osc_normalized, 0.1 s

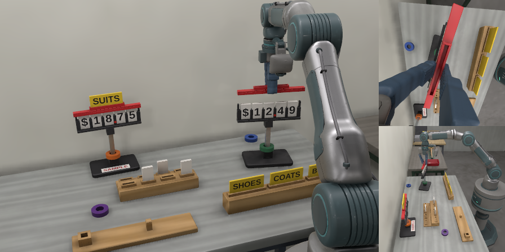R 623 -315 278, -1 -1 -100, -88 47 0, 14. Base. Camera -397 604 747, 79 -46 -40, -52 -86 -4

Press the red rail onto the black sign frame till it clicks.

[0.000, 0.002, -0.038, -0.001, 0.008, -0.002, 1.00, 0.000, 0.000, 0.000]
